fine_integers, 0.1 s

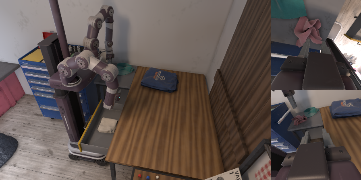R 319 0 958, -1 97 -24, 100 0 -1, 44. L 145 374 964, 2 -7 -100, 11 -99 7, 41. Base. Camera 641 -1040 1865, -12 76 -64, 98 19 3
31884,-23,95800,-13859,-13852,-10759,4416,14459,37403,96412,30624,1693,173,4078,0,0,0

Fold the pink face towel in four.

31890,-26,95799,-13864,-13854,-10759,4416,13927,36856,95893,30509,4122,201,4078,-5,2,0
